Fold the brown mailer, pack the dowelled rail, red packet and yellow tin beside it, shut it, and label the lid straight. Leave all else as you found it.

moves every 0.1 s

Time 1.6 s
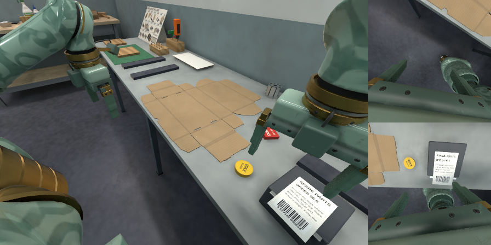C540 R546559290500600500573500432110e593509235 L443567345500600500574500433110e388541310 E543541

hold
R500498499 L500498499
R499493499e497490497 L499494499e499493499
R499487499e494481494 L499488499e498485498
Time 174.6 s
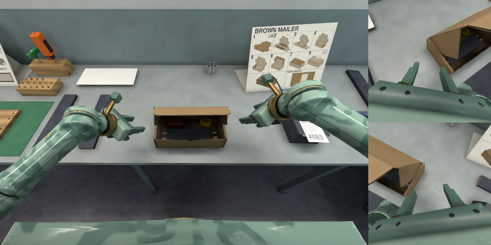C555 R560609339480586547572481566067e623573264 L460621335540578549568510427052e390591255 E500555

R495473504485471486500 L511504509490535508500
R491470501485471485512 L514505508491535509508
R487469500486472485500 L520508508491534509500
R483469500487473486505 L527512507491534508500
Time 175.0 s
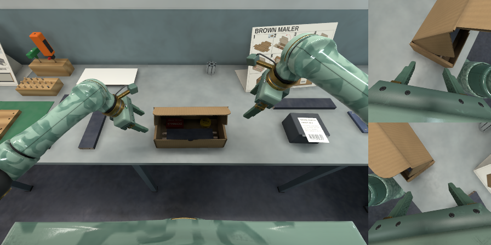C555 R556598340485597520535486593091e616563282 L466624339545588516523505403069e396585274 E500555

R475471500489477488500 L524509504493525506500
R466474500491483491504 L512504501497512503500
R457477499493487493500
R453479500495489494500
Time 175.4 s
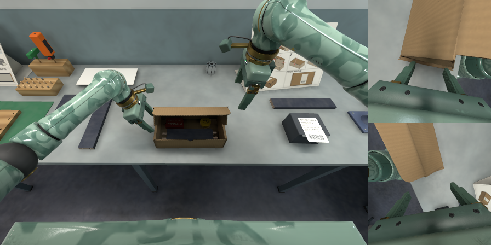C555 R543587341496600503507497600100e602551298 L472627340542591500500500400069e404583283 E500555

R451486505497492496500e454485526
R451495511498496498500e451495521
R450502514e449501517 L500499500
R449504516
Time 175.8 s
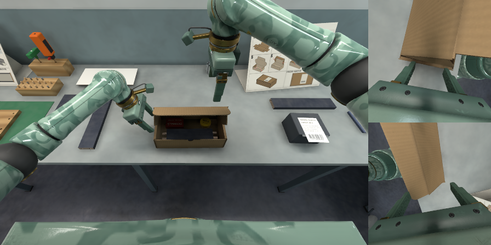C555 R522584345500600499499501600100e581547308 L472627340542591500500500400069e404584283 E500555

R461503512
R482502505
R497501501
hold
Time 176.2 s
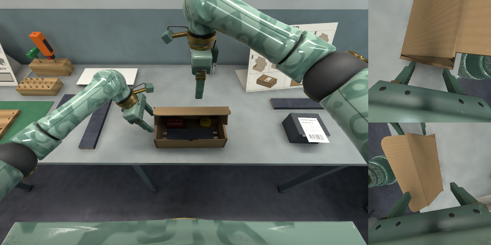C555 R512584348500600499499501600100e571547310 L472627340542591500500500400069e404583283 E500555

hold
hold
hold
L501501500
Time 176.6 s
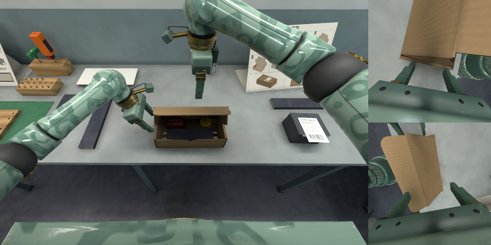C555 R512585348500600500499500600100e571547310 L472627340542591500500500400069e404583283 E500555

hold
hold
hold
R501506496 L500507500
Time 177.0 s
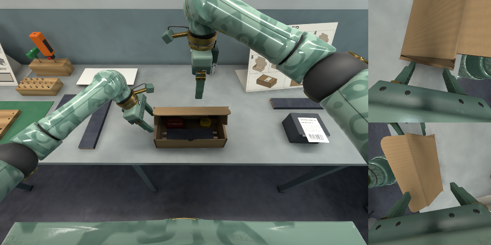C555 R512585348500600500499500600100e571547310 L472627340542591500500500400069e404584283 E500555

R502514492 L501515501e508508496
R503518491 L502515500
R502517490 L501509500
R502517490 L499508499500500501500
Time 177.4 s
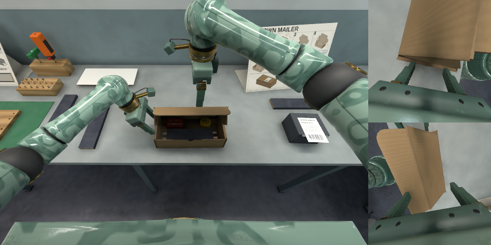C555 R513591345500600500499500600100e574552309 L472632341543590500500500400069e406586282 E500555

R502518491 L500510499
R502519489
R501519486e506517494
R500521485
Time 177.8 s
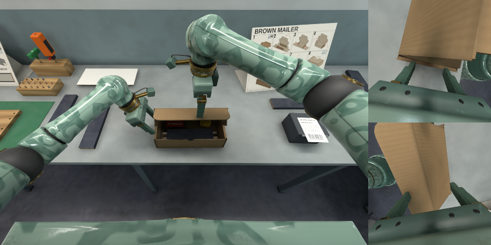C555 R514599340500600500500500600100e576559307 L472632341543590500500500400069e407586282 E500555

R500523486500500500500
R500529487503500500500
R500535488506500500500
R500533495511500500500
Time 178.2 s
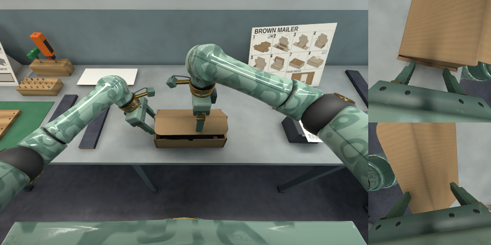C555 R514611334500600504500496600100e579568303 L472632341543590501500500400069e406586282 E500555

R500526504515500500495
R500518509518500500500e505524485
R500512511519500500489 L499510499
R500508512519500500500
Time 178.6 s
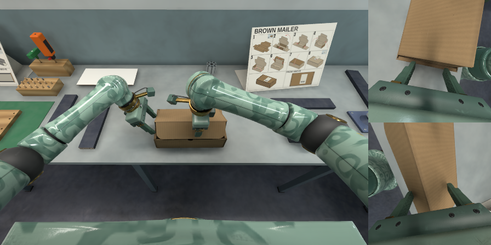C555 R513619336500596527500473596085e581577297 L472632342543590501500500400069e406586282 E500555

R500505512517500500500
R500503509511500500500
hold
hold
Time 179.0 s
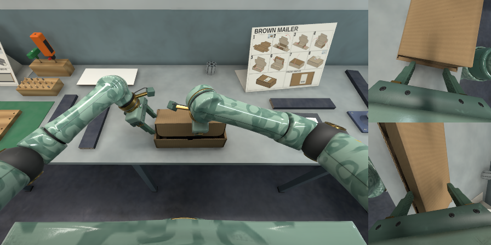C555 R513620338500591541499459591085e582580295 L472632342543590501500500400069e406586282 E500555

R500504501
R500508498500500500475
R500510497497500500500
R500510499494501500481
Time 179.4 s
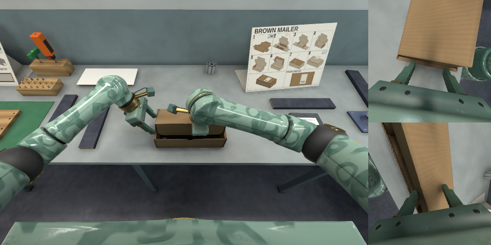C555 R513623337500592540499460592060e582581294 L472632342543590501500500400069e406586282 E500555

R500509500492501500500
R500510498489500500497
R500509495485500500500
R500509493482500500507
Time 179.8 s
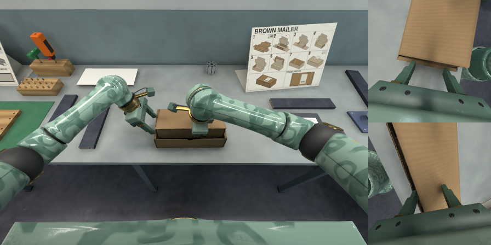C555 R513626335500596527500473596059e581580295 L472632342543590501501500400069e406586282 E500555

R500509492482500500500
R500508491485500500508
R500510491491500500500
R500512495
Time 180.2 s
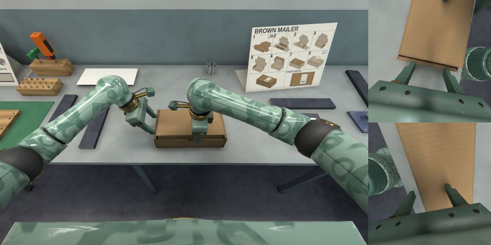C555 R513629332500600509500491600075e579580296 L472632341543590500500500400069e406586282 E500555

R500512497
R500510498498500500500
R500508500
R500506500499500500497
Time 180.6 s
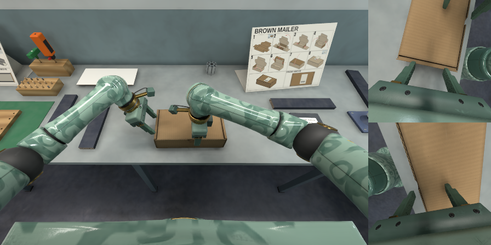C555 R513632331500600508500492600074e578581295 L472632341543590501500500400069e406586282 E500555

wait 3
R500504499
hold
hold
R504486499499500500500 L500498499
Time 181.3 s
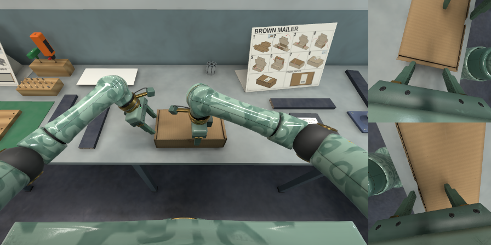C555 R513633331500600509500491600072e578581295 L472632341543590501500500400069e406586282 E500555

R511470498501500500496 L500486499
R524467498506500500500 L501474500
R536478496510500499497e537494489 L500471499
R547489495513501499500 L500481499
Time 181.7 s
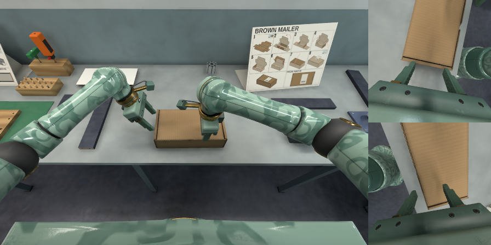C555 R522622329500599517500483599065e589577293 L472624341542591500500500400069e404583284 E500555

R554495495515501500496 L500493500
R556498494517501500500
R556499494517501499496
R556499494517501499500
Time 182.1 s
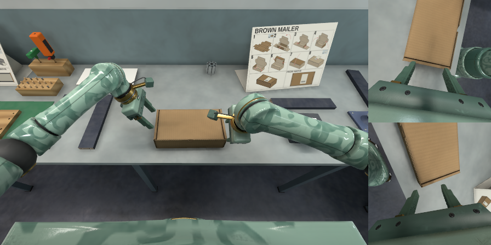C555 R545621327501592540501460592057e611576278 L472622341542591500500500400069e404582285 E500555

R556499494517501499496
R556498494517501500500
R556498494517501500497
R556497494517501499500
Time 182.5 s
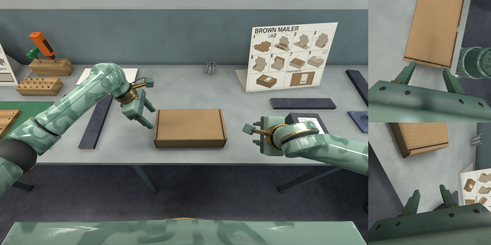C555 R569620325502579561502439579050e630565256 L472622341542591500500500400069e404582285 E500555

R555497493518500499496
R556496494518500500500
R556497493517501500496
R555497493517501500500
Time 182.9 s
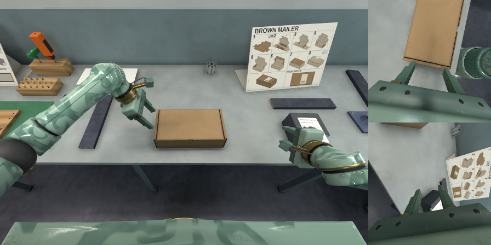C555 R592619322503562578502421562042e639547240 L472622341542591500500500400069e404582285 E500555

R555496493518500499497
R555496493518500499500
R555496492518500500496
R555495492518501500500
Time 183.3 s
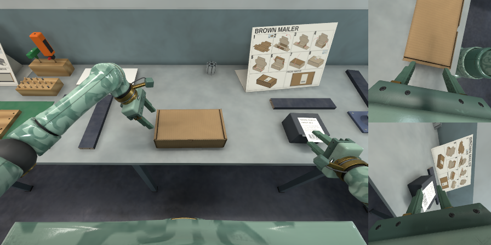C555 R616617318504541591501409541035e640536236 L472622341542591500500500400069e404582285 E500555

R551495492516501500500
R532497495510500500500
R511499498
hold
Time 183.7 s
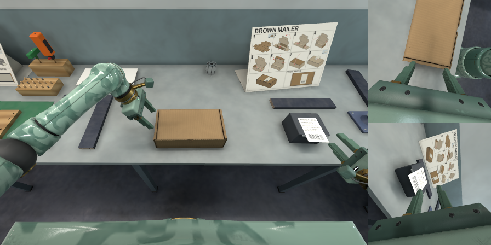C555 R630616316504527596501404527035e640536235 L472622341542591500500500400069e404582285 E500555

hold
R501510498501500500500
R502521496
R503526496
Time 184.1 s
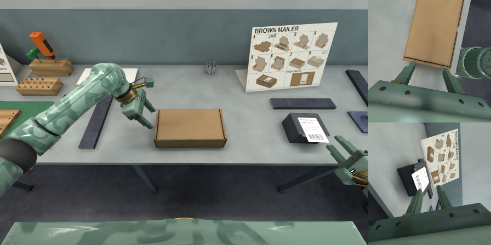C555 R630620316504526597501403526035e640540236 L472622341542591500500500400069e404582285 E500555

R502524499
R502519506
R501514514500499500497
R501508516
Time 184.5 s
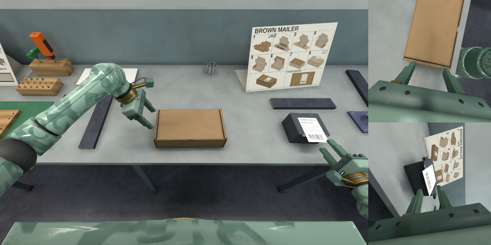C555 R631629318503525597501403525032e638549237 L472622341542591500500500400069e404582285 E500555

R501504515
R500501514
R500501513
R500501508
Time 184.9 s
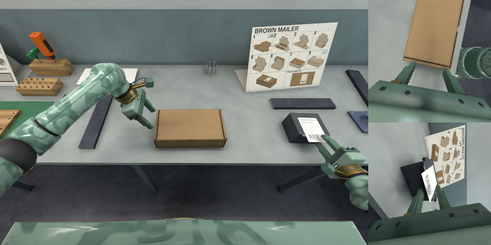C555 R631630324503526597501403526032e638552238 L472622341542591500500500400069e404582285 E500555

R500500503499500500497
R500499499
hold
hold
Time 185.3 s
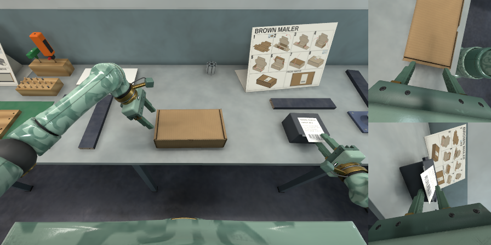C555 R631630325503526596501404526029e638552239 L472622341542591500500500400069e404582285 E500555

R500500500501500500471
hold
hold
hold
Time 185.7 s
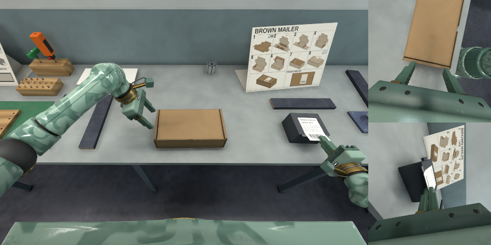C555 R632630325503525597501403524000e638552239 L472622341542591500500500400069e404582285 E500555

hold
hold
R500493499498500500500
R500482499
R500470499
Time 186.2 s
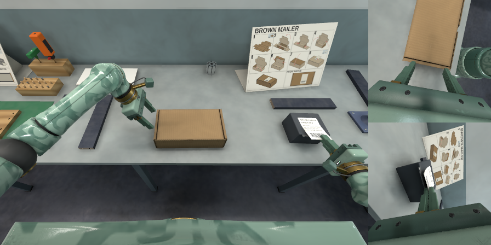C555 R631626325503526597501403526000e638549238 L472622341542591500500500400069e404582284 E500555

R499465499
R500462500
R500465500
R500477500
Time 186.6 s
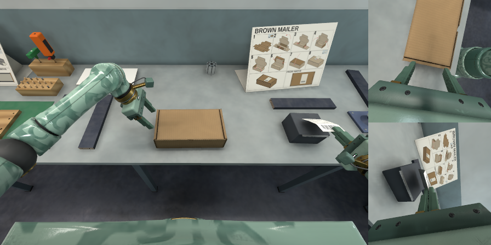C555 R632612325503526596501404526000e640535236 L472622341542591500500500400069e404582285 E500555

hold
hold
hold
hold
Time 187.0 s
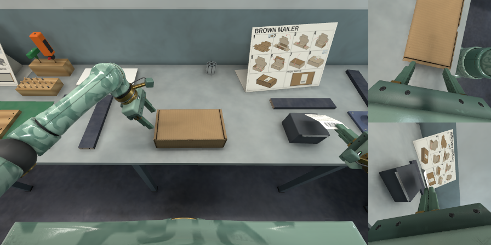C555 R631610325503526596501403526000e640533235 L472622341542591500500500400069e404582285 E500555

L500480499
L500464499
L500470500
hold
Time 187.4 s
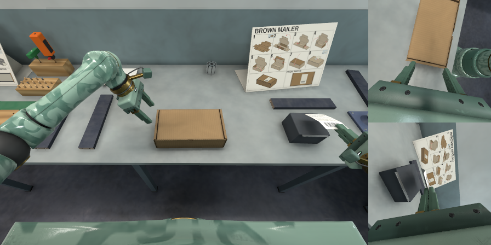C555 R631610325503526597501403526000e640534235 L472612341541591500501500400069e402577287 E500555

hold
hold
B500501499
B498504491
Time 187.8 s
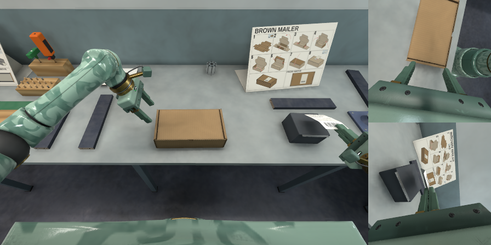C555 R631610325503526596501403526000e640534235 L472612341541591500500500400069e402577287 E500555

B495511475
B492519458
B490526445
B488530435
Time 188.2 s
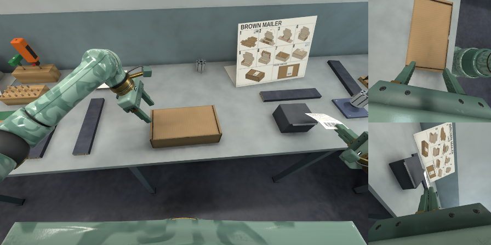C555 R631610325503526596501403526000e639534235 L472612341541591500500500400069e402577287 E500555

B487531431
B488531433
B489527441
B491521453
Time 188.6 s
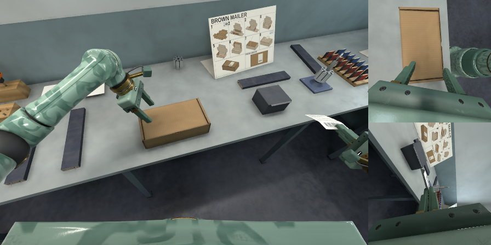C555 R631609325503526597501403526000e640534236 L472612341542591500500500400069e402577288 E500555

B494514469
hold
hold
hold
